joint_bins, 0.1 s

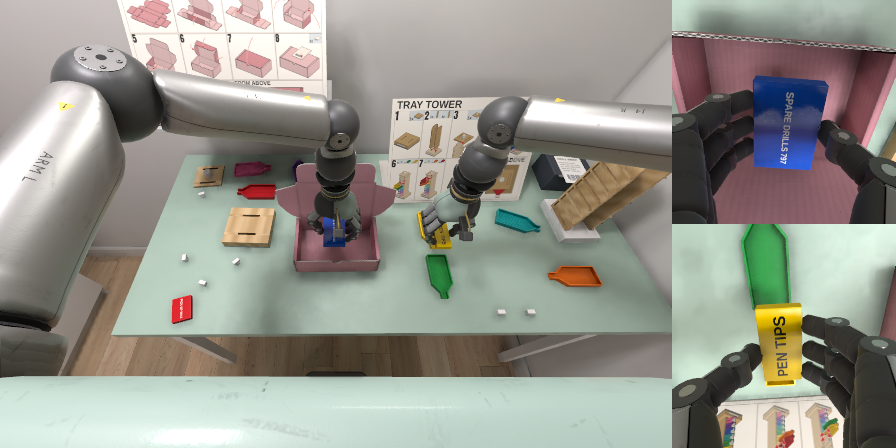R joints 95 47 -111 106 -73 -2 58, 495 -259 919, 0 0 -100, -1 100 0, 32, tips 0 -27 144, 23 22 146, 0 23 146, -23 21 147. L joints 95 8 -112 89 -69 5 82, 507 2 911, -1 1 -100, -1 100 1, 50, tips 0 36 145, 23 -31 146, 0 -31 146, -23 -31 146. Torso joints 789. Base. Head 0 56. Camera 127 -1 1504, 56 0 -83, 0 -100 0

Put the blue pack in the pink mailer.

128 128 128 128 128 128 128 33 128 128 128 128 128 128 128 128 128 128 128 128 123 126 126 123 131 125 125 71 128 128 128 128 128 128 128 128 128 128 128 128 128 128 128 128 128 128
